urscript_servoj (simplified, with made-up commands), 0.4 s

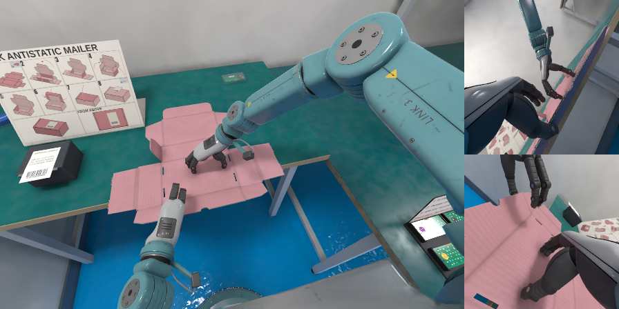R joints 104 11 -143 76 -1 19 88, 518 -36 17, 7 1 -100, 9 100 1, 82, tips 16 -2 124, 21 94 126, 4 94 125. L joints -12 15 -39 124 -56 -35 40, 399 67 49, 69 0 -72, -67 37 -64, 53, tips 17 -11 124, 21 -79 126, 4 -80 125. Torso joints 299. Base. Head -14 52. Camera 143 -19 548, 60 -15 -78, -25 -97 0
right: servoj([1.8085, 0.1922, -2.4914, 1.3312, -0.0221, 0.3334, 1.5348])
right: rq_move(38)
right: set_thumb([0.016, -0.002, 0.124])
right: set_index([0.021, 0.094, 0.126])
right: set_middle([0.004, 0.094, 0.125])
left: servoj([-0.2107, 0.2679, -0.6789, 2.1599, -0.9781, -0.6041, 0.7039])
left: rq_move(114)
left: set_thumb([0.017, -0.011, 0.124])
left: set_index([0.021, -0.079, 0.126])
left: set_middle([0.004, -0.080, 0.125])
set_torso([0.299])
set_base([0.000, 0.000, 0.0000])
set_head([-0.2511, 0.9013])

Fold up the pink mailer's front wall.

right: servoj([1.7849, 0.1927, -2.4874, 1.3147, -0.0266, 0.3321, 1.5232])
right: rq_move(44)
right: set_thumb([0.015, 0.001, 0.124])
right: set_index([0.021, 0.095, 0.126])
right: set_middle([0.004, 0.095, 0.125])
left: servoj([0.1035, 0.2901, -0.7045, 2.2281, -0.4303, -0.9929, 0.4145])
left: rq_move(148)
left: set_thumb([0.014, -0.016, 0.124])
set_base([0.000, 0.000, -0.0001])
